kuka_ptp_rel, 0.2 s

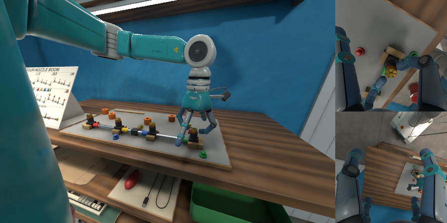R joints 123 34 -79 78 123 -98 -18, 418 -21 360, 0 0 -100, 0 100 0, 126, tips 0 -73 123, 72 0 123, 0 72 123, -72 0 123. L joints 74 63 -75 117 -95 81 -10, 407 237 65, 0 1 -100, 19 -98 -1, 29, tips 0 21 111, 93 0 111, 0 -21 111, -94 0 111. Torso joints 420. Base. Head 47 19. Camera 141 68 235, 64 69 -33, 73 -68 0

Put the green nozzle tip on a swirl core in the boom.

L: PTP_REL {A1 1.00, A2 0.20, A3 0.75, A4 0.48, A5 1.34, A6 1.05, A7 2.13}
